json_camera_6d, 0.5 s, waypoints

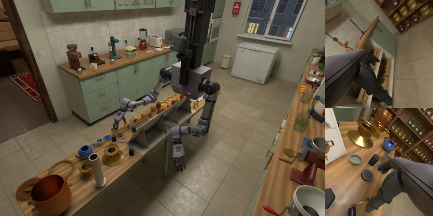R -384 163 1610, -4 83 56, -61 42 -67, 96, tips 15 -10 124, 26 103 125, 5 104 125, -11 40 66, -27 38 60. L 101 385 1196, 14 91 38, 11 -40 91, 96, tips 15 12 123, 26 -105 124, 5 -106 125, -16 -106 122, -40 -102 103. Base. Camera 1117, 4 -83 -55
{"right": {"position": [-0.384, 0.163, 1.610], "rotation": [0.790, 0.367, -0.490, -0.611, 0.424, -0.668], "gripper": 0.096, "thumb": [0.015, -0.010, 0.124], "index": [0.026, 0.103, 0.125], "middle": [0.005, 0.104, 0.125], "ring": [-0.011, 0.040, 0.066], "little": [-0.027, 0.038, 0.060]}, "left": {"position": [0.101, 0.385, 1.196], "rotation": [-0.985, 0.083, 0.154, 0.109, -0.396, 0.912], "gripper": 0.096, "thumb": [0.015, 0.012, 0.123], "index": [0.026, -0.105, 0.124], "middle": [0.005, -0.106, 0.125], "ring": [-0.016, -0.106, 0.122], "little": [-0.040, -0.102, 0.103]}, "base": [0.000, 0.000, 0.000]}

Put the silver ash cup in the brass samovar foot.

{"right": {"position": [-0.355, 0.193, 1.535], "rotation": [0.931, 0.240, -0.274, -0.362, 0.537, -0.762], "gripper": 0.064, "thumb": [0.015, 0.012, 0.126], "index": [0.025, 0.089, 0.126], "middle": [0.005, 0.089, 0.125], "ring": [-0.011, 0.040, 0.066], "little": [-0.027, 0.038, 0.060]}, "left": {"position": [0.101, 0.386, 1.195], "rotation": [-0.985, 0.081, 0.153, 0.109, -0.396, 0.912], "gripper": 0.096, "thumb": [0.015, 0.012, 0.123], "index": [0.026, -0.105, 0.124], "middle": [0.005, -0.106, 0.125], "ring": [-0.016, -0.106, 0.122], "little": [-0.040, -0.102, 0.103]}, "base": [0.000, 0.000, 0.000]}
